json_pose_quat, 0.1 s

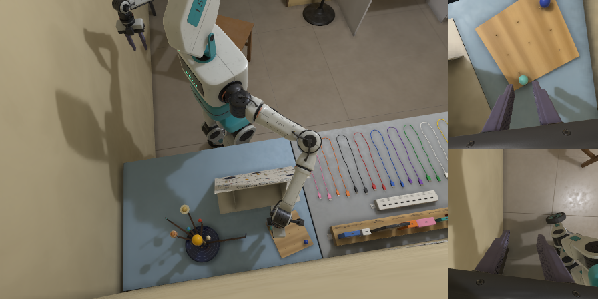R 240 -460 301, 0 0 -100, -87 49 0, 52. L 156 685 86, 0 -1 -100, 52 85 -1, 35. Base. Camera 393 752 1395, -18 -37 -91, -85 53 -5
{"right": {"position": [0.240, -0.460, 0.301], "rotation": [0.001, -0.505, 0.863, 0.000], "gripper": 0.052}, "left": {"position": [0.156, 0.685, 0.086], "rotation": [0.000, -0.271, -0.963, 0.003], "gripper": 0.035}, "base": [0.000, 0.000, 0.000]}

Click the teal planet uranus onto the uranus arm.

{"left": {"position": [0.157, 0.685, 0.068], "rotation": [-0.001, -0.270, -0.963, 0.000]}}
